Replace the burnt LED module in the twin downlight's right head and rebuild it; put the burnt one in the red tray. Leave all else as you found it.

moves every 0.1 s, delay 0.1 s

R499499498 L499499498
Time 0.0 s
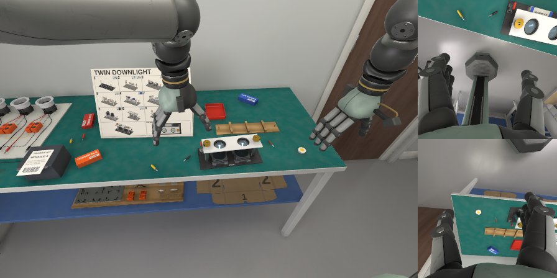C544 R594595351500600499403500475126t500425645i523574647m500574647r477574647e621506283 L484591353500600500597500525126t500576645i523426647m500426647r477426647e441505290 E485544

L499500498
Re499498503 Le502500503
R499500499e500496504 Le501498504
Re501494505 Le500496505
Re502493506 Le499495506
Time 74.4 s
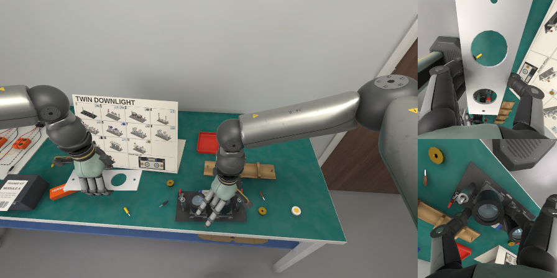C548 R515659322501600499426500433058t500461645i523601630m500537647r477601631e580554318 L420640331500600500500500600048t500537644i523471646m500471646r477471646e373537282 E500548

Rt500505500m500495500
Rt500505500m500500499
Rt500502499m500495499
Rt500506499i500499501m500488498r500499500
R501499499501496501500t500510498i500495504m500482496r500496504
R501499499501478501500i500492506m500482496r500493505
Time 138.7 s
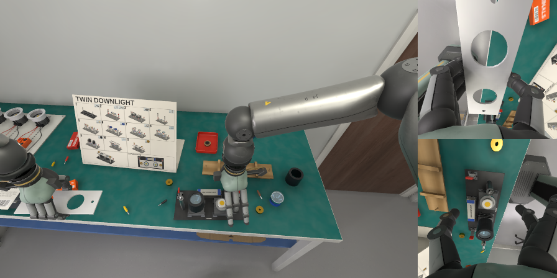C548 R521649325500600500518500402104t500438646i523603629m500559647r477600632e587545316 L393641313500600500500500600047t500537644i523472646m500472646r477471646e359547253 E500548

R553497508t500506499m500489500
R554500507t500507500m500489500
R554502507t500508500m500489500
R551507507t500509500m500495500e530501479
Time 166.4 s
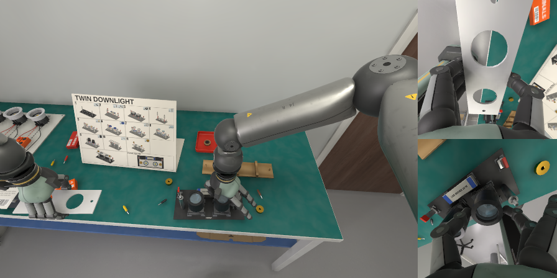C548 R513659324500600500589500454056t500462645i523602629m500536647r477603629e575546319 L393640313500600500500500600047t500537644i523472646m500472646r477471646e359547252 E500548

Rt500501500m500499500
Rt500504499i500498501m500493498r500498501
Rt500509498i500494505m500486497r500495504
R501499499500504500500t500511498i500494505m500482496r500494505
R501499499500521500500t500511498i500494505r500494505
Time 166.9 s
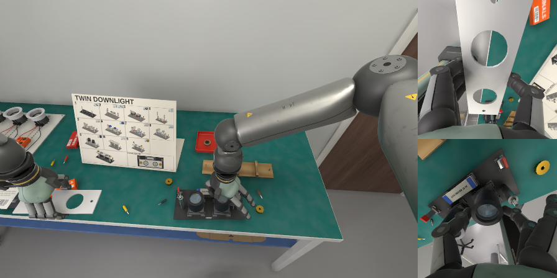C548 R513659324500600500588500453051t500464645i523599632m500533646r477599632e575546319 L393640313500600500500500600047t500537644i523472646m500472646r477471646e359547252 E500548

R501499499500540500500t500512498i500494505m500482496r500494505
R501499499500550500500i500493505m500483496r500493505
R501499499500552500500i500493504r500493504
R501500499500552500500i500493504r500493504e502511500
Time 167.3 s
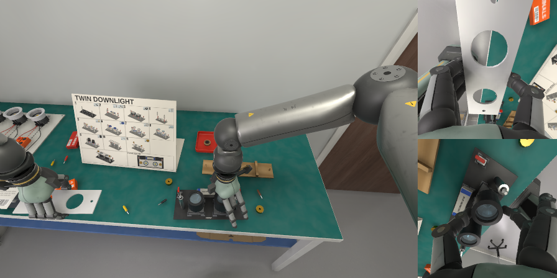C548 R513659324500600500547500412051t500464645i523591638m500533646r477592638e577550319 L393640313500600500500500600047t500537644i523472646m500472646r477471646e359547252 E500548

R501500499500551500500i500493504r500493504
R501499499500551500500i500493504r500493504
R501499499500551500500i500493504r500493504
R502500499500551500500r500494503
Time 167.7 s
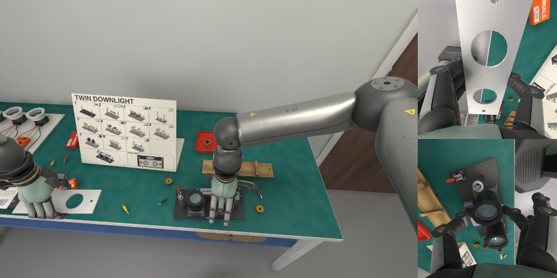C548 R513658324500600500473500404051t500464645i523583643m500533646r477583642e580555318 L393640313500600500500500600047t500537644i523472646m500472646r477471646e359547252 E500548

R502500499500548500500t500509498m500487497r500497501e501509499
R501499499500530500500t500503500i500501499m500495500r500501499
Rt500499500i500503498m500499500r500504498
Rm500499500
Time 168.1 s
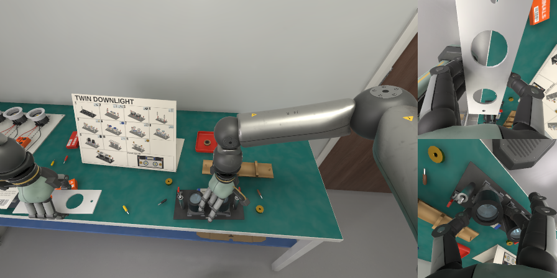C548 R513659324500600500426500432052t500464645i523580644m500534647r477580644e581559318 L393640313500600500500500600047t500537644i523472646m500472646r477471646e359547252 E500548

R502500499500496500500t500499500i500502499m500500499
R502500499500478500500t500499500m500501500
R501499499501459500500t500496500m500502500
R500499499501450500500t500494500i500507496m500505500r500507496
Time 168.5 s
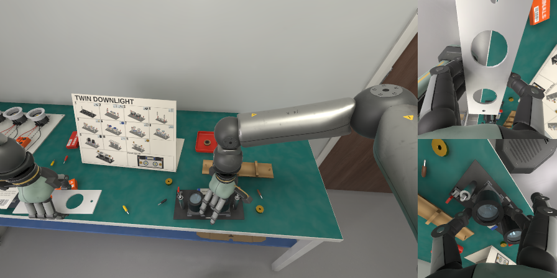C548 R513659324500600500443500418055t500463645i523583643m500536647r477583643e581558318 L393640313500600500500500600047t500537644i523472646m500472646r477471646e359547252 E500548

R501499499500449500500t500495500i500512493m500505500r500512493
R501499499500450500500t500497500i500513491m500503500r500513492e493485502
R501499499500450500500t500499500i500512491r500512491
R501499499500449500500i500509493r500508493
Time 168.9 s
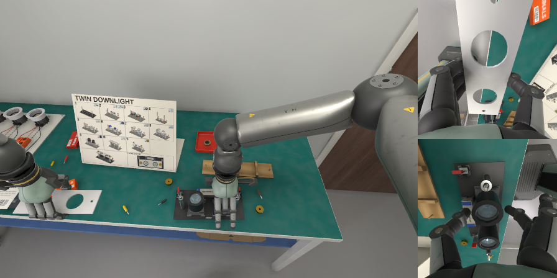C548 R513659324500600500505500400064t500458645i523593637m500540647r477594637e579553318 L393640313500600500500500600047t500537644i523472646m500472646r477471646e359547252 E500548

R501499499500449500500
R500499499500449500500r500503497
R501499499500453500500t500502500i500501499m500498500r500502498
R501499499500470500500t500505500m500495500
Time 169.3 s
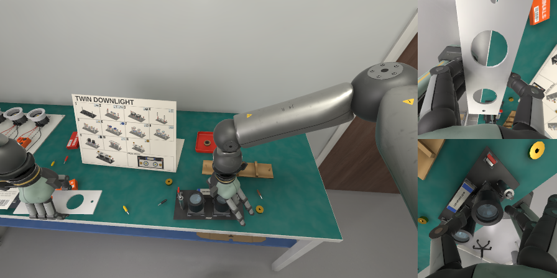C548 R513659324500600500578500438064t500458645i523602630m500540647r477601630e576549319 L393641313500600500500500600047t500537644i523472646m500472646r477471646e359547252 E500548

R501499499501488500500
Rt500505500m500495500
Rt500505500m500495500
Rt500505500m500495500
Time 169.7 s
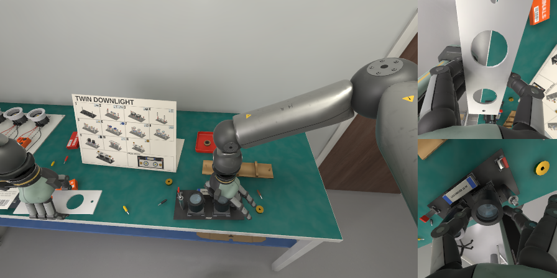C548 R513659324500600500589500454055t500463645i523602629m500536647r477602629e575547319 L393641313500600500500500600047t500537644i523472646m500472646r477471646e359547252 E500548

R501499499500504501500t500502499m500496499
R501499499500521501500t500506499i500496503m500490498r500499502
R501500499500540500500t500510498i500494505m500483496r500496504e503509500
R501500499499550500500t500511498i500494505r500494505
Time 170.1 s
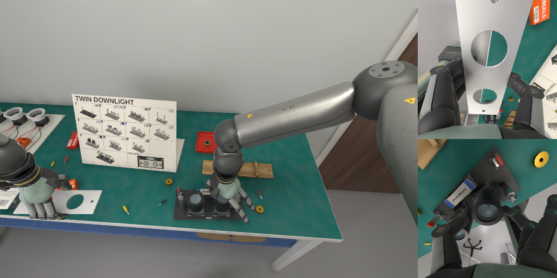C548 R513659324500600500577500436052t500464645i523600631m500534646r477602629e576548319 L393641313500600500500500600047t500537644i523472646m500472646r477471646e359547252 E500548

R501499499500552500500t500512498i500494505m500483497r500494505
R501499499500551500500i500493505r500494505
R501500499500552500500i500493505r500494505e504511499
R501500499500553500500i500493504r500493505
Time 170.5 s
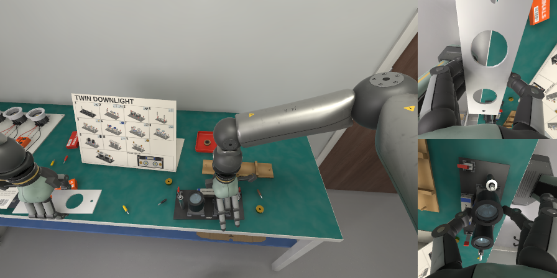C548 R513659324500600500511500401051t500464645i523592637m500533646r477595635e578553318 L393640313500600500500500600047t500537644i523472646m500472646r477471646e359547252 E500548

R502499499500552500500i500493504m500483496r500493504
R502500499500552500500i500493504r500495503
R501500499500548500500t500509499m500487498r500497502e502505499
R501499499500530500500t500503500i500501499m500495500r500501499
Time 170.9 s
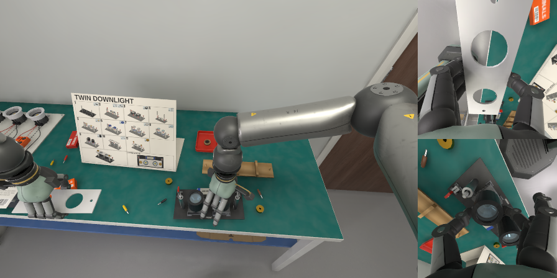C548 R513658324500600500439500421051t500465645i523584642m500534646r477588640e580557318 L393639313500600500500500600047t500537644i523472646m500472646r477471646e359547252 E500548

Rt500499500i500504498m500500501r500503498
Rm500500499
R501500499501495500500t500499500
R501500499501478500500t500499500m500500499e498493501
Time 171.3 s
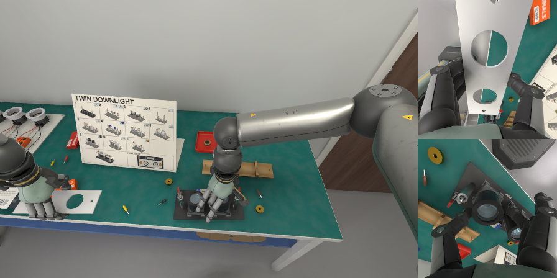C548 R513659324500600500427500432055t500463645i523587640m500536647r477590639e580558318 L393640313500600500500500600047t500537644i523472646m500472646r477471646e359547252 E500548

R501499499500459500500t500496500m500502500
R501498499500451500500t500494500i500505497m500506501r500504497
R501499499500450500500t500496500i500510493m500506500r500508494
R501499499500449500500i500511492m500503500r500509493e493486502
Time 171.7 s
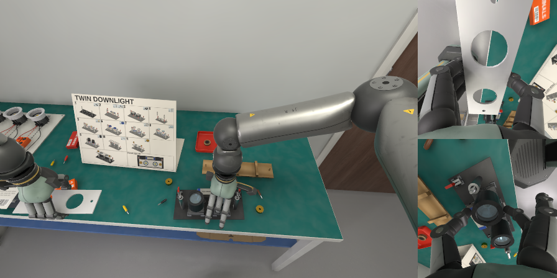C548 R513659324500600500476500403062t500460645i523590639m500539647r477592637e579554318 L393640313500600500500500600047t500537644i523472646m500472646r477471646e359547252 E500548

R501499499500449500500t500499500i500509493r500508494
R500499499500449500500i500506495r500505496
R501499499500449500500r500503498
R501499499500449500500i500502498e491485501
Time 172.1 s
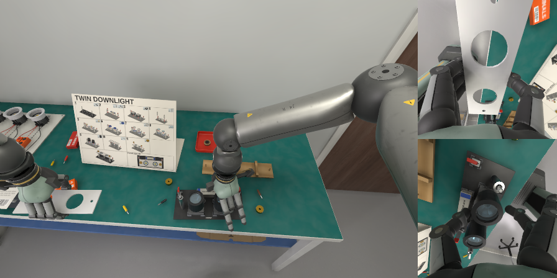C548 R513659324500600500550500414065t500458645i523601631m500541647r477601630e576549319 L393640313500600500500500600047t500537644i523472646m500472646r477471646e359547252 E500548

R501499499500453500500t500502500m500498500r500501499
R501499499500469500500t500505500i500501499m500495500
R501500499500488501500
R501500499t500505500m500495500
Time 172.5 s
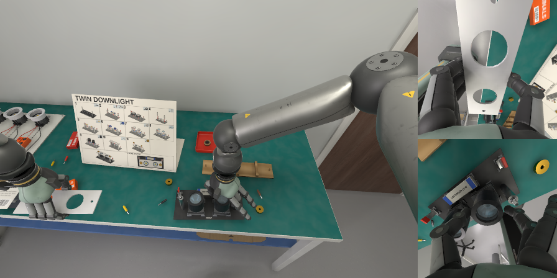C548 R513659324500600500588500453060t500461645i523602629m500538647r477601631e574544319 L393641313500600500500500600047t500537644i523472646m500472646r477471646e359547252 E500548

Rt500505500m500495500
Rt500500499m500495500
Rt500501500m500498500
Rt500505499i500498502m500493499r500500499
Rt500510498i500494505m500487497r500497502
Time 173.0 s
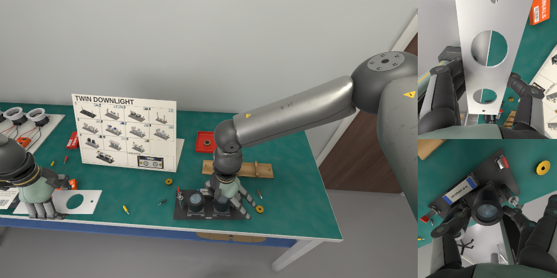C548 R513659324500600500588500453054t500463645i523602629m500535647r477601631e574544319 L393640313500600500500500600047t500537644i523472646m500472646r477471646e359547252 E500548

R501499499500503500500t500512498m500483496r500494505
R501499499500521500500i500494505r500495504
R501499498500541500500t500512498i500494505m500483496r500496503
R501499498500550500500i500493505r500496503
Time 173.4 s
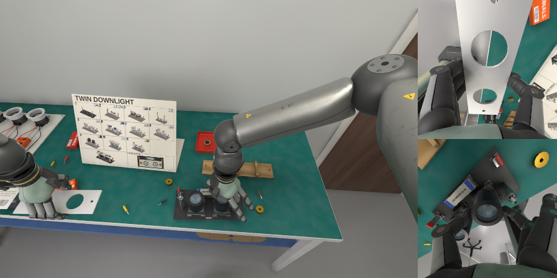C548 R513659324500600500582500443052t500464645i523597634m500534646r477594637e575545319 L393640313500600500500500600047t500537644i523472646m500472646r477471646e359547252 E500548

R501499499500552500500i500493505
R501499499500552500500e504512500
R501499499500552500500i500495503r500499501
R501499499500552500500
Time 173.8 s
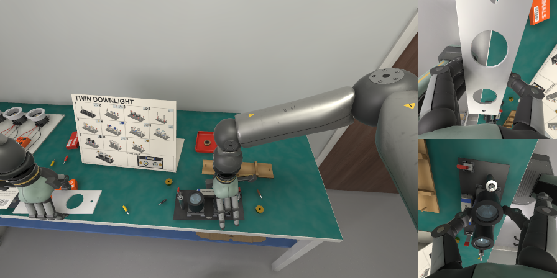C548 R513659324500600500511500401051t500464645i523589640m500534646r477590639e578551318 L393640313500600500500500600047t500537644i523472646m500472646r477471646e358547252 E500548

R501499499500552500500e503511499
R501499499500551500500i500497501
R501499499500548500500t500509499i500498501m500487498
R501499499500530500500t500503500i500501500m500496500
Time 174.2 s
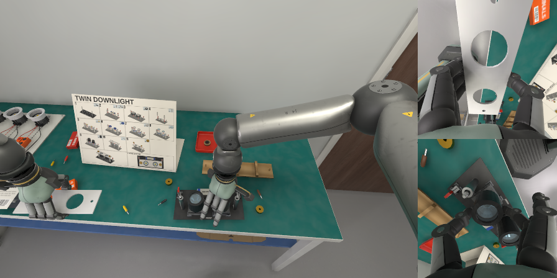C548 R513659324500600500447500415051t500464645i523585642m500534646r477589640e579556318 L393640313500600500500500600047t500537644i523472646m500472646r477471646e358547252 E500548

Rt500499500i500502499m500501500
hold
R501500499500496500500t500499500
R501500499500478500500t500499500m500500499
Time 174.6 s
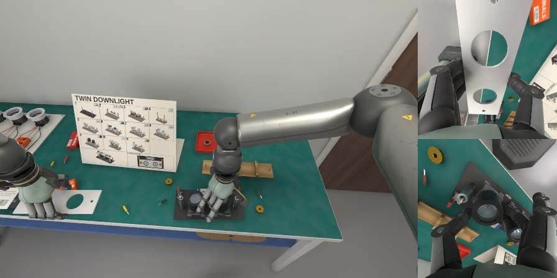C548 R513659324500600500427500432055t500463645i523585642m500536647r477589640e580558318 L393640313500600500500500600047t500537644i523472646m500472646r477471646e359547252 E500548

R501499499500459500500t500496500m500502500e495488502
R501499499500451500500t500495500i500506496m500505500r500504497
R501499499500449500500i500511492r500507495
R500499499500449501500i500512491r500508494
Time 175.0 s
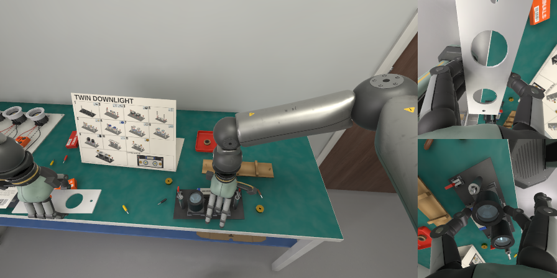C548 R513658324500600500477500403061t500460645i523588640m500539646r477591639e579553318 L393639313500600500500500600047t500537644i523472646m500472646r477471646e359547252 E500548

R501499499500449500500i500510492m500501500r500507494
R501499499501449500500i500507495r500505496e491487501
R501499499501448500500
R501499499500449500500i500502498
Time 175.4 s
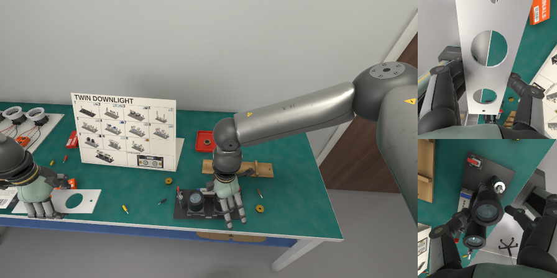C548 R513658324500600500550500414064t500458645i523601630m500540646r477597634e576548319 L393639313500600500500500600047t500537644i523472646m500472646r477471646e358547252 E500548

R501499499500453500500t500502500i500501499m500498500r500505496
R501499499500470500500t500505500m500495500e495490501
R501499499500488500500
Rt500505500m500495500
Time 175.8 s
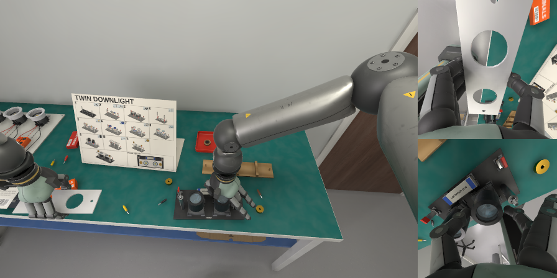C548 R513659324500600500588500453059t500461645i523600631m500538646r477601631e574545319 L393641313500600500500500600047t500537644i523472646m500472646r477471646e359548252 E500548

Rt500505500m500495500
Rt500505500m500495500
R501499499500504500500t500502500
R502499499500522500500t500506499i500499500m500490498r500499500
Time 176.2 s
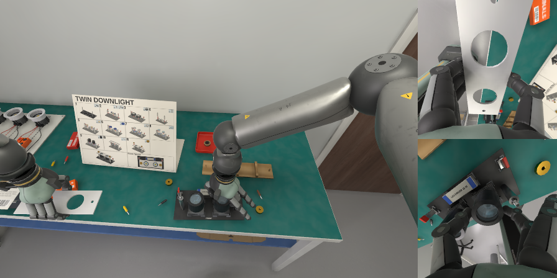C548 R513660324500600500588500453053t500464645i523601631m500535647r477601631e574545319 L393641313500600500500500600047t500537644i523472646m500472646r477471646e359547252 E500548

R502499499500541501500t500510498i500496503m500483496r500496503
R501500499500550501500t500511498i500494505r500493505
R501500499500551500500t500512497i500495504m500483496r500495504e505512499
R501499499500551500500t500512498i500496503r500497502
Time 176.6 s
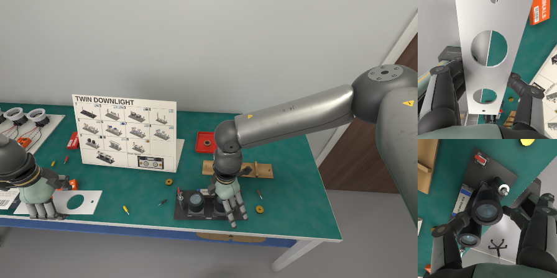C548 R513660324500600500547500412051t500464645i523593637m500533646r477592638e577549319 L393641313500600500500500600047t500537644i523472646m500472646r477471646e358547252 E500548

R501499499500552500500r500499501
R501499499500552500500i500497502
R501499499500552500500r500498501e503511499
R502500499500551500500
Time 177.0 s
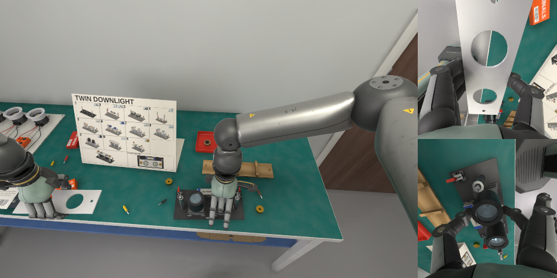C548 R513659324500600500482500402051t500465645i523590639m500533646r477590639e579554318 L393640313500600500500500600047t500537644i523472646m500472646r477471646e359547252 E500548

R502499499500548500500t500509499m500487498r500499500
R501499499500531500500t500503500m500495500r500502499
R501500499t500499500m500499500r500501499
Rm500500499r500501500
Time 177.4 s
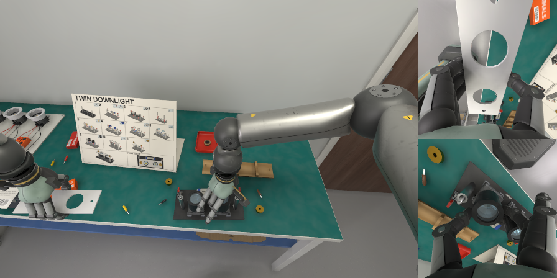C548 R513659324500600500426500433052t500464645i523589640m500535647r477590639e580558318 L393640313500600500500500600047t500537644i523472646m500472646r477471646e359547252 E500548

R501500498500495500500t500499500
R501499499500478500500t500499500m500500499
R501499499500459500500t500496500m500502500e494489502
R501499499500450500500t500494500i500505497m500505501r500504497
